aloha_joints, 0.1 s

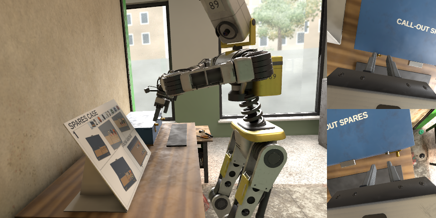R joints 97 94 -110 130 -114 66 -131, 357 -377 118, 33 -4 -94, -14 -99 -1, 32. L joints 80 -12 -90 78 60 -87 83, 420 -158 126, 34 -5 -94, -15 -99 0, 28. Torso joints 443. Base. Camera 408 1011 403, -3 -98 -19, -100 4 -6
[1.396, -0.211, -1.576, 1.368, 1.051, -1.520, 1.441, 0.26, 1.687, 1.640, -1.924, 2.261, -1.982, 1.158, -2.285, 0.29, 0.443, 0.000, 0.000, 0.000]

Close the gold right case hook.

[1.394, -0.297, -1.567, 1.185, 1.053, -1.478, 1.352, 0.26, 1.657, 1.747, -1.912, 2.203, -1.957, 1.105, -2.449, 0.29, 0.443, 0.000, 0.000, 0.000]
